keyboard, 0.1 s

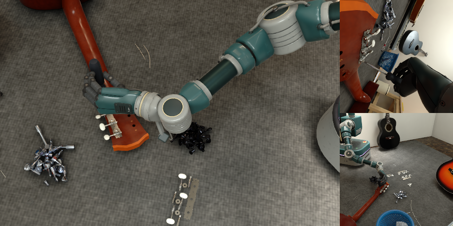R -104 861 529, -46 25 85, -88 -1 -47, 18, tips 3 29 123, 22 61 125, 4 63 126, -13 64 123, -27 60 109. Camera 1004, 7 88 46, 100 -8 0

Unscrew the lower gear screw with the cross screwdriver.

> s1 k1 q6 j1 x15
